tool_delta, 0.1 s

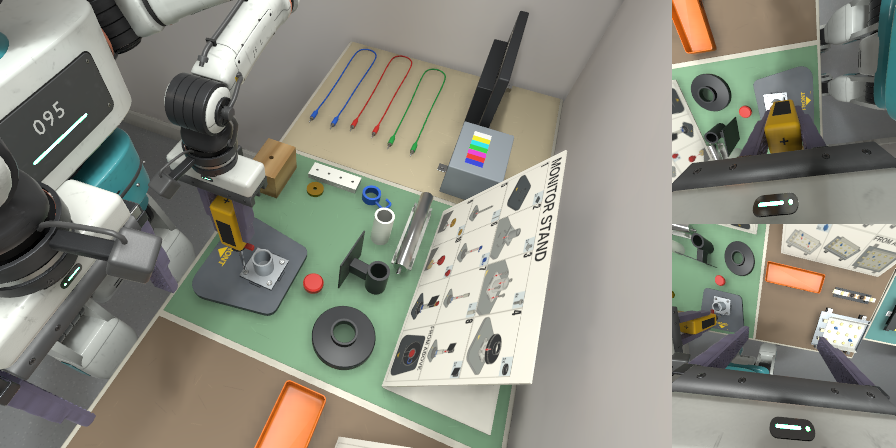R -190 413 143, 0 100 0, -33 0 -94, 128. L -148 594 402, 0 100 0, -92 0 39, 42. Base. Camera 770, 3 82 57, 100 -4 0

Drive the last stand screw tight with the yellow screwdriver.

R500500500 L500500507500500500490
